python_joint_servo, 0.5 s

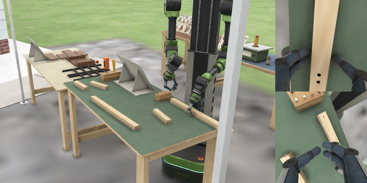R joints -28 -2 101 -28 -100 -108, 395 -76 963, -25 10 -96, -60 77 24, 3, tips 0 -9 142, 12 11 145, -12 11 145. L joints -16 -11 85 8 -37 161, 413 127 821, 0 9 -100, 87 -49 -5, 59, tips 0 38 145, 12 -38 147, -12 -38 146. Torso joints 811. Base. Camera 2385 701 1815, -81 -44 -38, -47 88 0
right.servo_j([-0.494, -0.029, 1.763, -0.481, -1.743, -1.881])
right.gripper.move(0.003)
right.move_thumb(0.000, -0.009, 0.142)
right.move_index(0.012, 0.011, 0.145)
right.move_middle(-0.012, 0.011, 0.145)
left.servo_j([-0.285, -0.196, 1.489, 0.132, -0.644, 2.809])
left.gripper.move(0.059)
left.move_thumb(0.000, 0.038, 0.145)
left.move_index(0.012, -0.038, 0.147)
left.move_middle(-0.012, -0.038, 0.146)
torso.move(0.811)
base.move(0.000, 0.000, 0.000)

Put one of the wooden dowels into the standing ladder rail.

right.servo_j([-0.496, -0.416, 1.992, -0.571, -1.778, -1.268])
right.gripper.move(0.013)
right.move_thumb(0.000, -0.015, 0.145)
right.move_index(0.012, 0.015, 0.146)
right.move_middle(-0.012, 0.015, 0.147)
left.servo_j([-0.290, -0.207, 1.540, 0.120, -0.683, 2.824])
left.gripper.move(0.060)
left.move_thumb(0.000, 0.039, 0.145)
